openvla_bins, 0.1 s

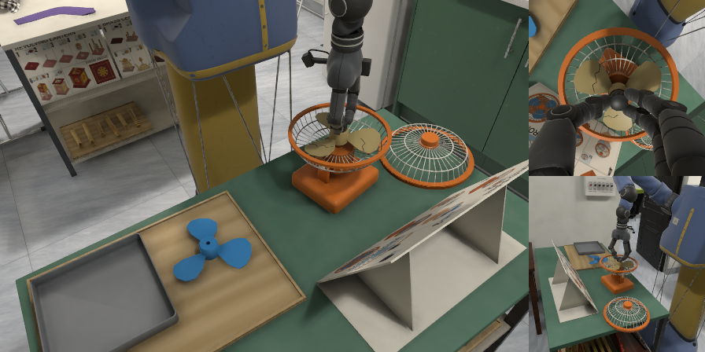R 167 -122 902, 6 71 70, 34 -67 66, 19, tips 0 -21 176, 15 21 177, -15 21 177. Camera 755, -5 -71 -70

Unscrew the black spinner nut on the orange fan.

128 128 128 125 103 102 7 128 128 128 128 128 128 128 128 128
